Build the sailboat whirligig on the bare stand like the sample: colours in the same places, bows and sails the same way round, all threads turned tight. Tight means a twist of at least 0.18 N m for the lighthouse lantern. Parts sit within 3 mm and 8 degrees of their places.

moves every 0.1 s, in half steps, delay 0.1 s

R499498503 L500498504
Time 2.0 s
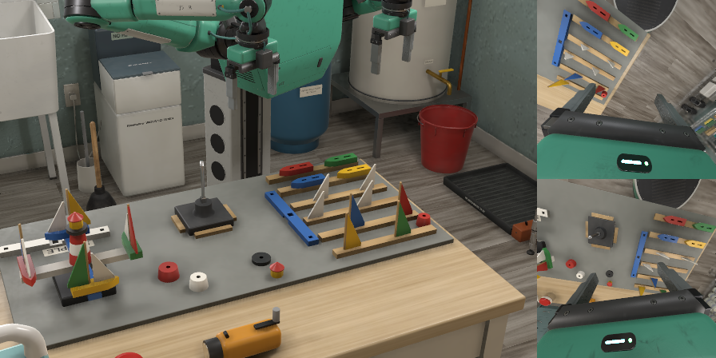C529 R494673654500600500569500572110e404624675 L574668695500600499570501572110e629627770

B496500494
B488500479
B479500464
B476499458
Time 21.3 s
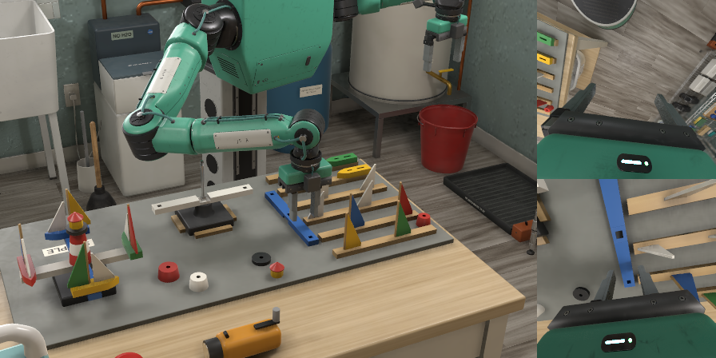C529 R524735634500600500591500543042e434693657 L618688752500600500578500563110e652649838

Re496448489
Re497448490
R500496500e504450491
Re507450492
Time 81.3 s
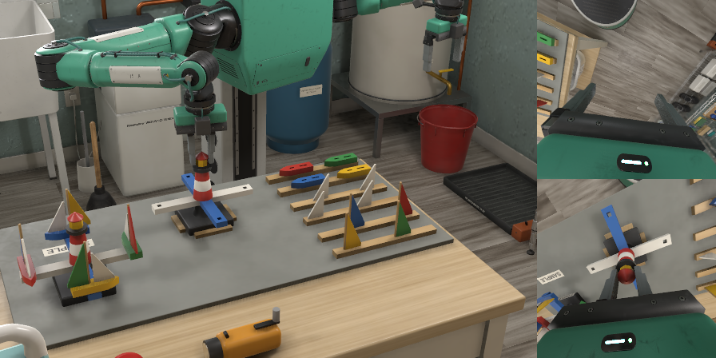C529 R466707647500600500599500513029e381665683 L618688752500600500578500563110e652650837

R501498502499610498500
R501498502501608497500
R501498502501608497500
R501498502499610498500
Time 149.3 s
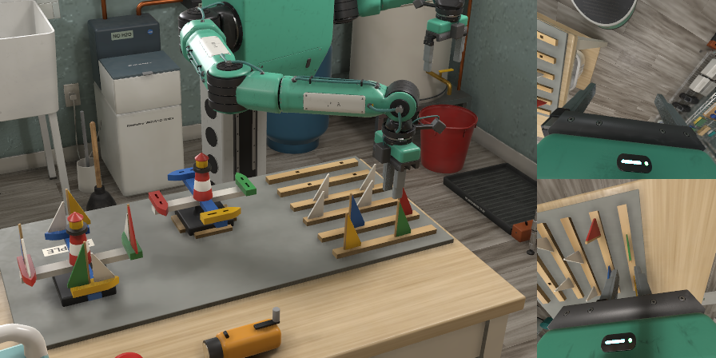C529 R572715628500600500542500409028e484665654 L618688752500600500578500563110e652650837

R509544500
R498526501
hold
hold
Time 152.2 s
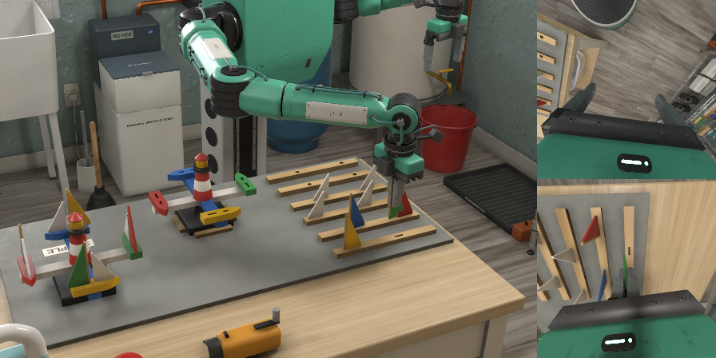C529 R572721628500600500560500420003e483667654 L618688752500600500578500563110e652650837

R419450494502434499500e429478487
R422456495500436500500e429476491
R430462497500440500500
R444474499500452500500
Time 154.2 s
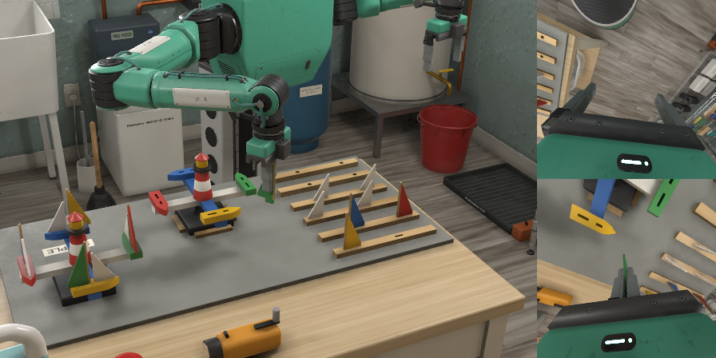C529 R504711623501600501548499588003e417665658 L618688752500600500578500563110e652651837

R420502496500432500500
R421504498498432501500
R423500497498432501500
R428500498500438500500
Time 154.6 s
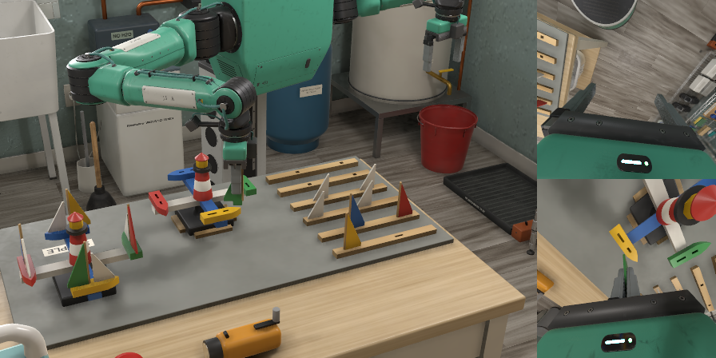C529 R485712622501600500492500600003e404665665 L618688752500600500578500563110e652651837

R439502497500448500500
R458508498500464500500
R478510501500480500500
R492506502
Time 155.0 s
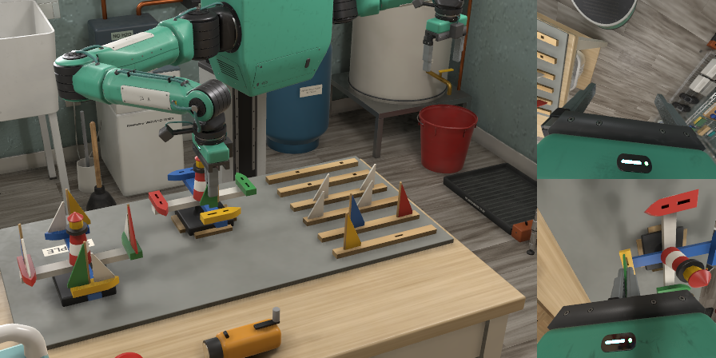C529 R474713621501600501460500591003e395666671 L618688752500600500578500563110e652651837

R498502501498498501500
R499498503
hold
hold
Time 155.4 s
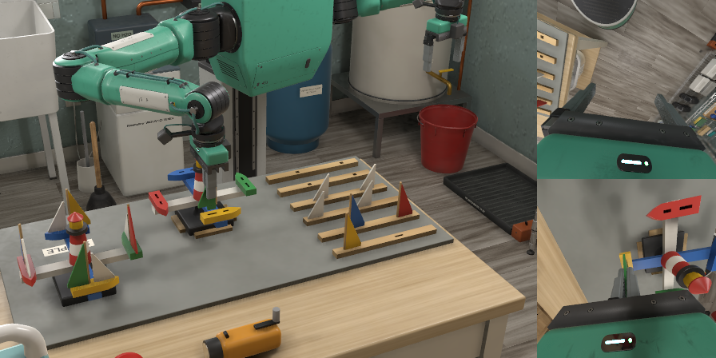C529 R473714621500600500458500591003e394666671 L618688752500600500578500563110e652651837

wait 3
R502498504
hold
R502498504500498500500
hold
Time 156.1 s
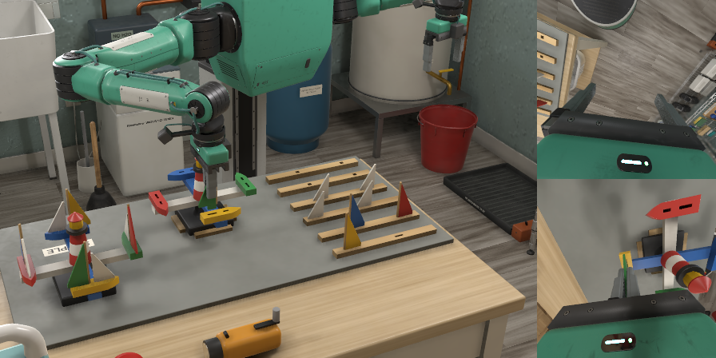C529 R473714621500600500458500591003e394666671 L618688752500600500578500563110e652651837

hold
R499502503
R499506503
R499508503
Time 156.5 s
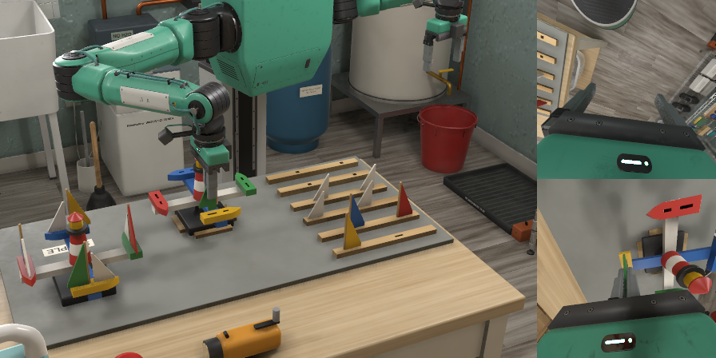C529 R473715621500600500457500590003e394666671 L618688752500600500578500563110e652651837

R501510502
R501512502
R499512503
R499508503
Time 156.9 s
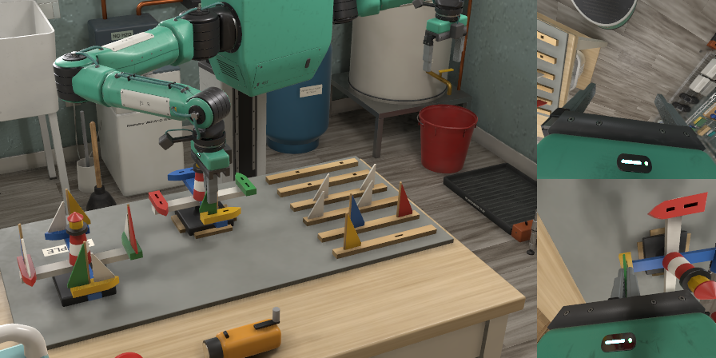C529 R474717621500600500457500590003e394667671 L618688752500600500578500563110e652651837

hold
hold
hold
R499502503
R499506503
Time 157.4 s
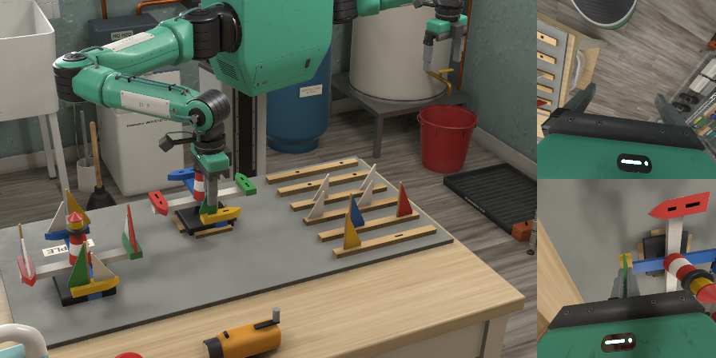C529 R473718621500600500457500590003e394667671 L618688752500600500578500563110e652651837

R499506503
R499502503498500501513
hold
hold
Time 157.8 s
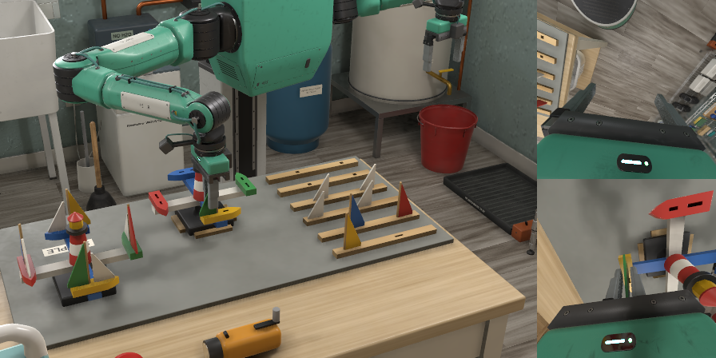C529 R473720621500600500457500590016e394667671 L618688752500600500578500563110e652651837

hold
R499496503
R499482503
R501462502
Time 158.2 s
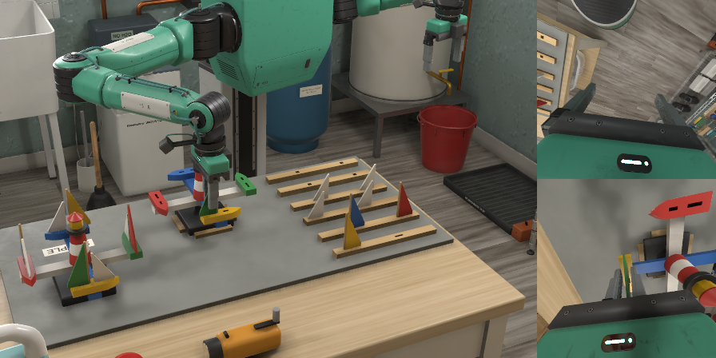C529 R473719621500600500457500590016e394667671 L618688752500600500578500563110e652651837

R501438502
R501420502
R504414503e516478491
R513420502e521482484
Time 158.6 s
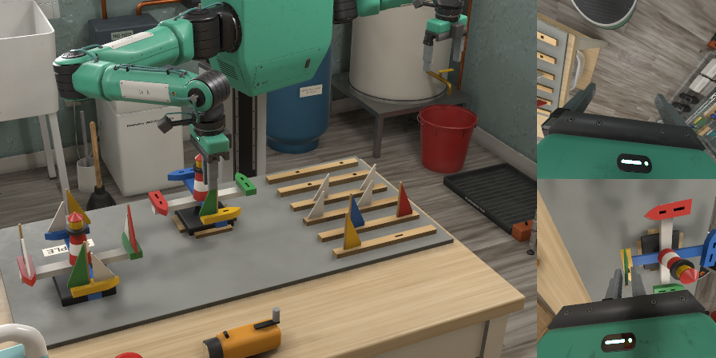C529 R473706621500600500457501590016e395665671 L618688752500600500578500563110e652651837

R536448499e537486475
R560484497502500499512
R584506495
R596516495
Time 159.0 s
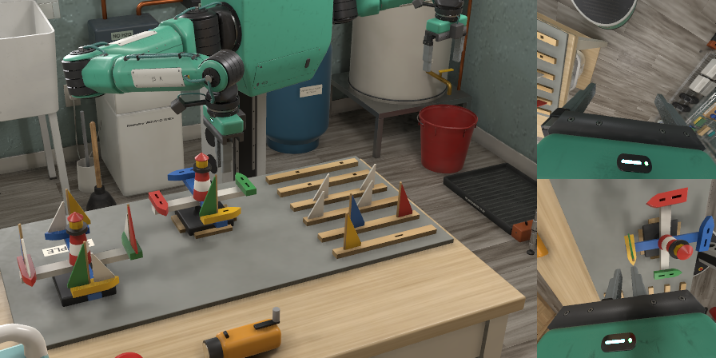C529 R483697620501600500457500590027e402662666 L618688752500600500578500563110e652651837

R600520495
R600520495
R600520495
R599520494
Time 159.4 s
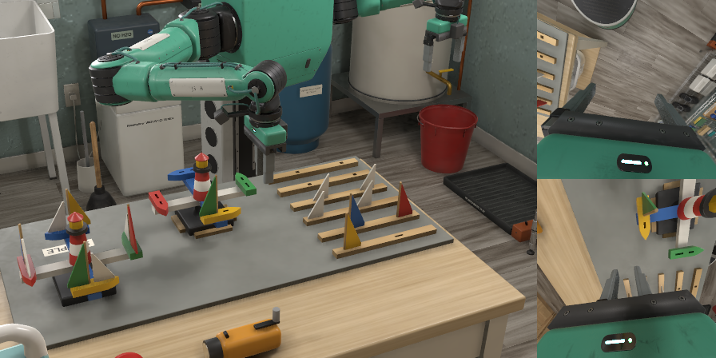C529 R502701619500600501457500590028e418662657 L618688752500600500578500563110e652651837

R599520494e593500474
R597522494e591500479
R598520496e596500484
R597520494
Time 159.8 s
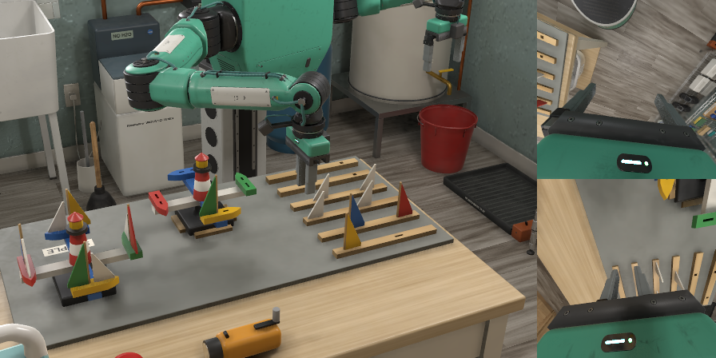C529 R527707617500600501457499590028e438662652 L618688752500600500578500563110e652650837

R595522494
R588528495
R560548497
R530564500
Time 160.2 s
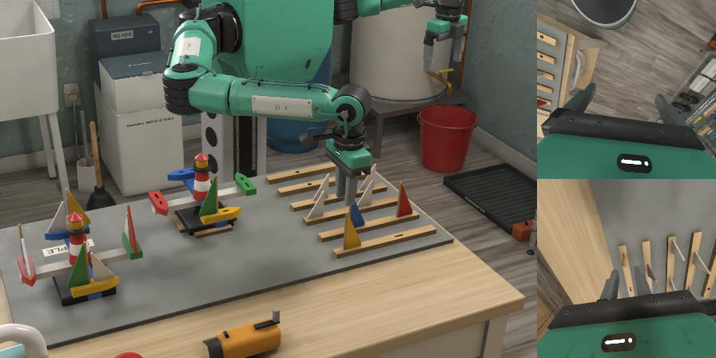C529 R547713615500600501457499590028e458664650 L618688752500600500578500563110e652651837

R507560501
R498544501
R496522502
hold
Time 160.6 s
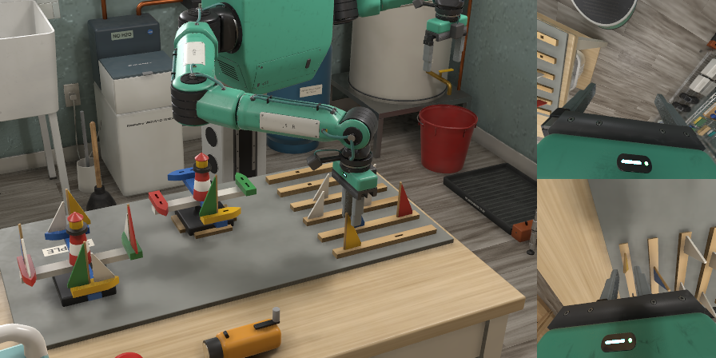C529 R549725615500600501457500590028e462670650 L618688752500600500578500563110e652651837

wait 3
R498498501
R497498499
hold
hold
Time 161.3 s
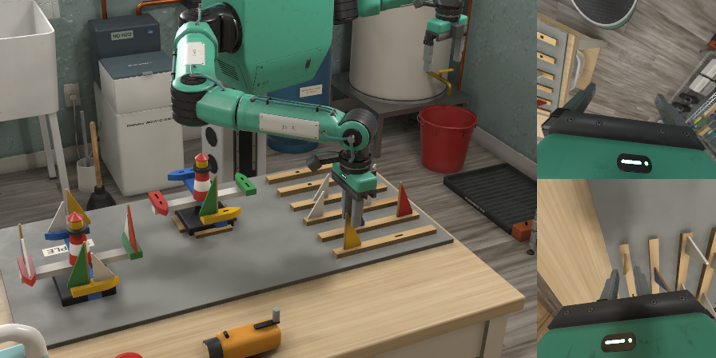C529 R549725615501600500457500590028e462670650 L618688752500600500578500563110e652651837

hold
R498510501e507498501 Le502492499
R498524501498502501500
R497536504
R497542504
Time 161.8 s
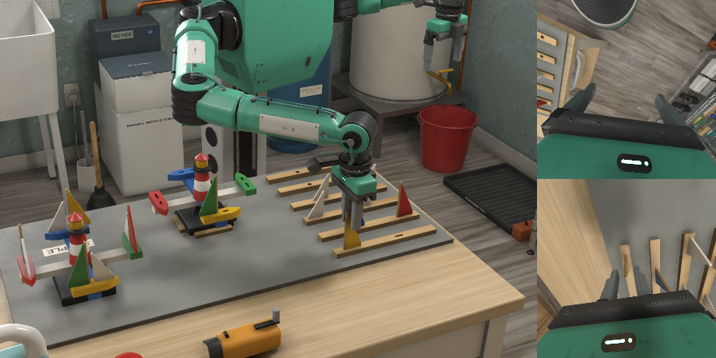C529 R549727615501600500457500590028e462670650 L618687752500600500578500563110e652649838

R498534501
R498524501
R499512503
R499504503
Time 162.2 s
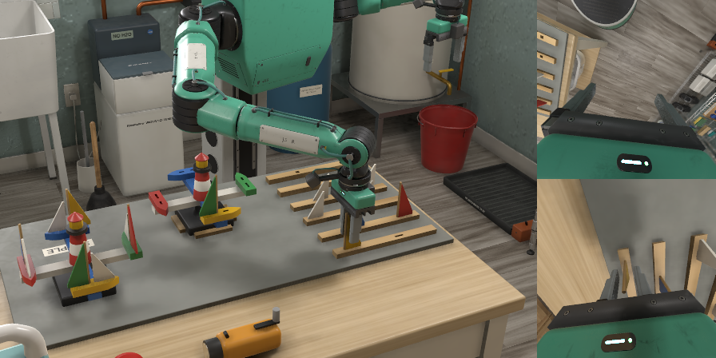C529 R549736615500600500458500591028e462674651 L618688752500600500578500563110e652650838

hold
R498498501500500500472
hold
hold
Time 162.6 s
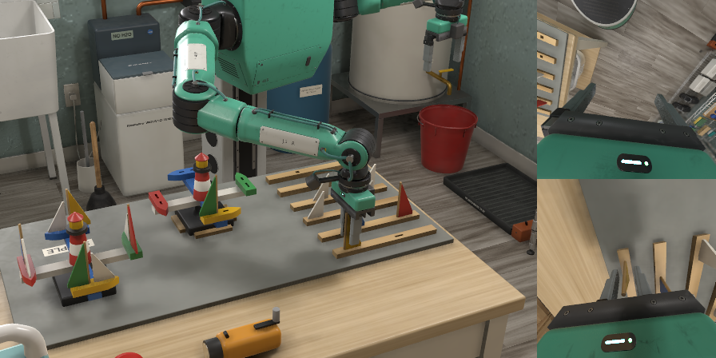C529 R549736615500600500458500591023e462675651 L618688752500600500578500563110e652650838

hold
R498496501
R498482501
R497462504
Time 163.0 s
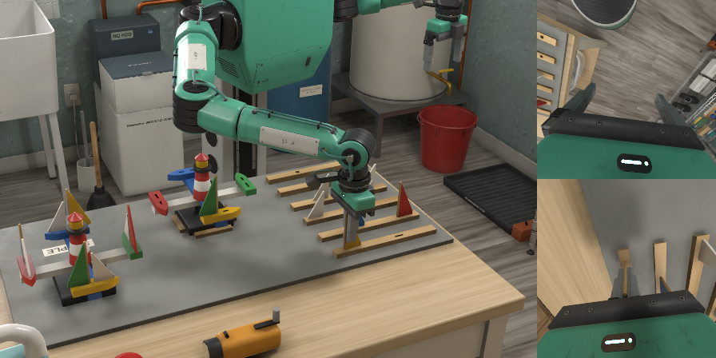C529 R549736615500600500458500591003e462674651 L618688752500600500578500563110e652650838

R489444508
R475438516
R448450533e448478497
R426464548e420478500
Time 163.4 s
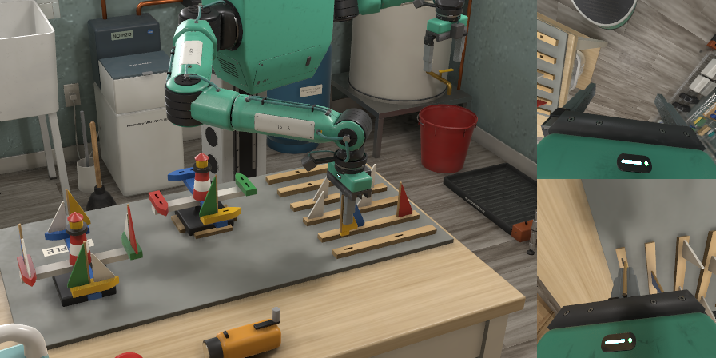C529 R545725617500600499458501591003e459671650 L618688752500600500578500563110e652650838

R413472554
R411474558
R411476558
R411476558
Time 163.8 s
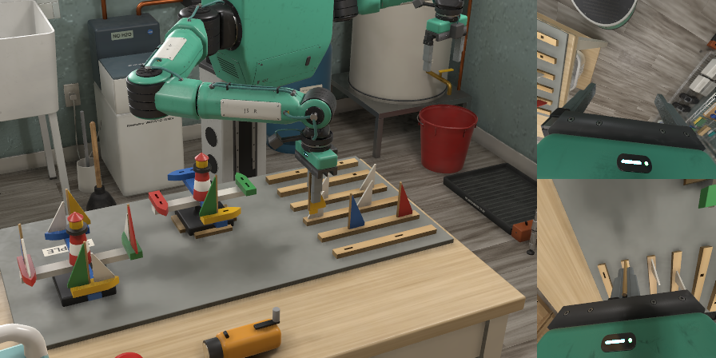C529 R529719627501600499458501591003e438667652 L618688752500600500578500563110e652650838

R413476557
R413476557
R411480558e415490533
R410482561e415490540
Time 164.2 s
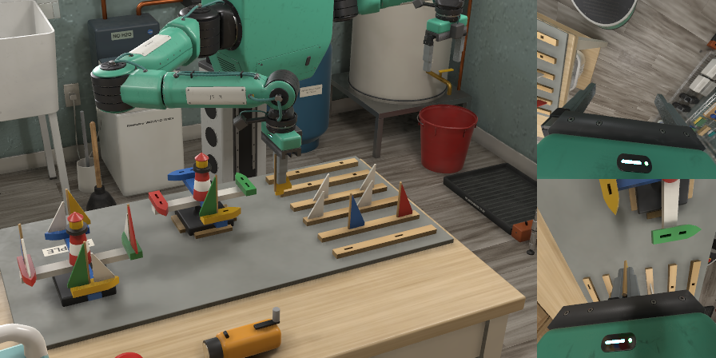C529 R508714641500600499458501591003e419666657 L618688752500600500578500563110e652650838

R410488561e416494546
R409492559
R409496559
R409498559
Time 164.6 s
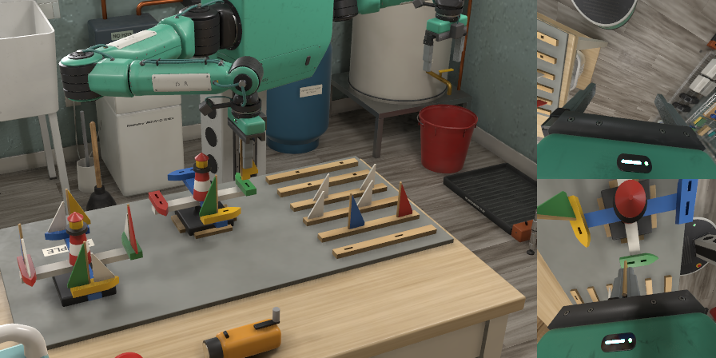C529 R489712654500600499458501591003e399665668 L618688752500600500578500563110e652649838

R411498558
R411498558
R414498556502500499500
R425500550
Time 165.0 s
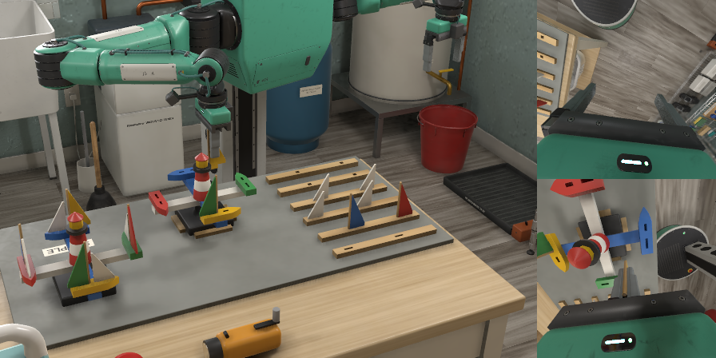C529 R469712666500600499458501591003e380664684 L618688752500600500578500563110e652649837

R447506536e458502557
R470510521501500502500e481506531
R489508508
hold
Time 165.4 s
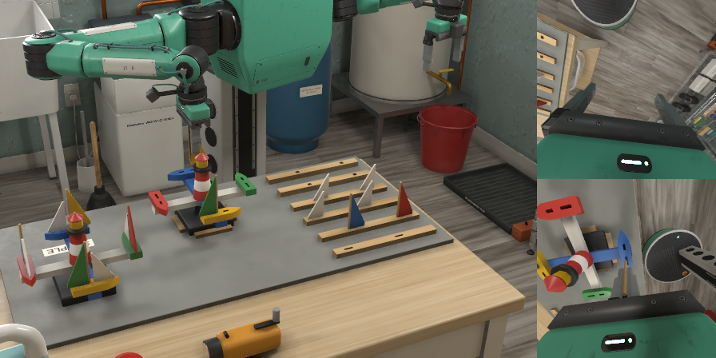C529 R459714672501600500458500591003e370664699 L618688752500600500578500563110e652650837

R499498503
R497498504
hold
hold
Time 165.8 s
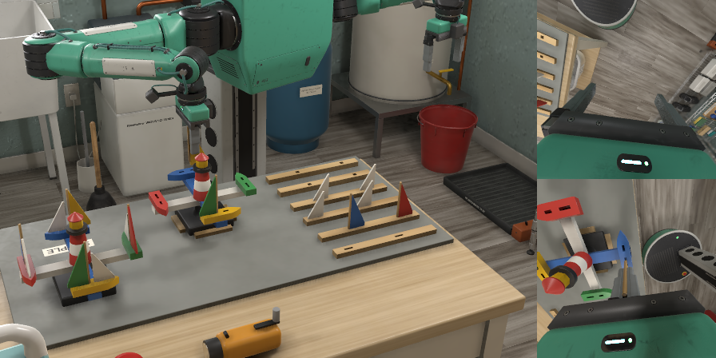C529 R459714672500600500458500591003e370664699 L618688752500600500578500563110e652650837

hold
hold
R501498502
hold
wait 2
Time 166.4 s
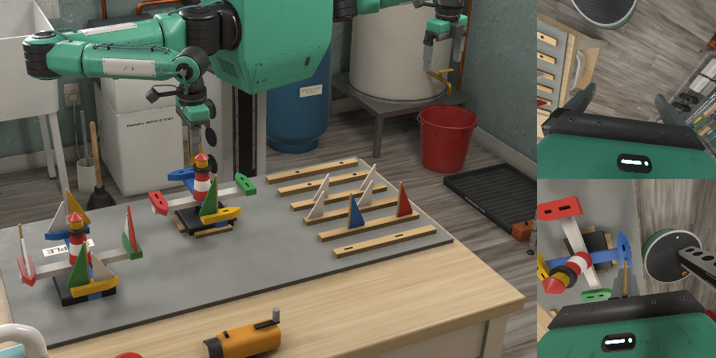C529 R459714672500600500458500591003e370664699 L618688752500600500578500563110e652650837

R499502503
R499508503
R499510503
R499512503
R498514501
